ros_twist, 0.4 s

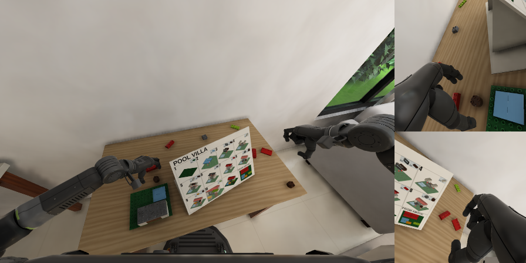R 372 -369 310, 0 1 -100, 97 26 1, 32, tips 15 14 108, 15 80 110, 6 43 74, -10 40 66, -21 39 59. L 357 226 118, -1 0 -100, -83 56 1, 79, tips 15 1 124, 24 -94 126, 6 -94 125, -10 -40 66, -21 -39 60. Base. Head 0 47. Camera 70 -1 728, 68 0 -73, 0 -100 0

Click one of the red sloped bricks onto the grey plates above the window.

right_twist: {linear: {x: 0.000, y: 0.000, z: 0.000}, angular: {x: 0.00, y: 0.00, z: 0.00}}
right_gripper: {position: 0.033}
right_thumb: {thumb_x: 0.000, thumb_y: 0.000, thumb_z: 0.000}
right_index: {index_x: 0.000, index_y: 0.000, index_z: 0.000}
right_middle: {middle_x: 0.000, middle_y: 0.000, middle_z: 0.000}
right_ring: {ring_x: 0.000, ring_y: 0.000, ring_z: 0.000}
right_little: {little_x: 0.000, little_y: 0.000, little_z: 0.000}
left_twist: {linear: {x: 0.116, y: 0.058, z: -0.063}, angular: {x: 0.00, y: -0.01, z: -0.72}}
left_gripper: {position: 0.080}
left_thumb: {thumb_x: 0.000, thumb_y: 0.000, thumb_z: 0.000}
left_index: {index_x: 0.000, index_y: 0.000, index_z: 0.000}
left_middle: {middle_x: 0.000, middle_y: 0.000, middle_z: 0.000}
left_ring: {ring_x: 0.000, ring_y: 0.000, ring_z: 0.000}
left_little: {little_x: 0.000, little_y: 0.000, little_z: 0.000}
cmd_vel: {linear: {x: 0.000, y: 0.000}, angular: {z: 0.000}}
head: {pan: 0.00, tilt: 0.00}
